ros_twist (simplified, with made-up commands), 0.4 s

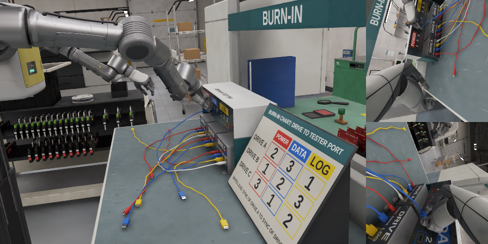R 746 206 184, 59 0 -81, 0 100 0, 2, tips 16 37 134, 17 62 136, 7 49 67, -11 47 60. L 507 588 207, 34 46 -82, -80 59 0, 15, tips 15 -29 134, 17 -72 135, 7 -47 80, -11 -43 71. Base. Camera 458 -1121 523, 12 95 -28, 99 -15 -7

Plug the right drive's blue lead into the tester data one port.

right_twist: {linear: {x: -0.019, y: 0.001, z: 0.001}, angular: {x: 0.00, y: 0.00, z: 0.00}}
right_gripper: {position: 0.000}
right_thumb: {thumb_x: 0.000, thumb_y: 0.000, thumb_z: 0.000}
right_index: {index_x: 0.000, index_y: 0.000, index_z: 0.000}
right_middle: {middle_x: 0.000, middle_y: 0.000, middle_z: 0.000}
right_ring: {ring_x: 0.000, ring_y: 0.000, ring_z: 0.000}
left_twist: {linear: {x: 0.002, y: 0.000, z: -0.001}, angular: {x: 0.00, y: 0.00, z: 0.00}}
left_gripper: {position: 0.015}
left_thumb: {thumb_x: 0.000, thumb_y: 0.000, thumb_z: 0.000}
left_index: {index_x: 0.000, index_y: 0.000, index_z: 0.000}
left_middle: {middle_x: 0.000, middle_y: 0.000, middle_z: 0.000}
left_ring: {ring_x: 0.000, ring_y: 0.000, ring_z: 0.000}
cmd_vel: {linear: {x: 0.000, y: 0.000}, angular: {z: 0.000}}
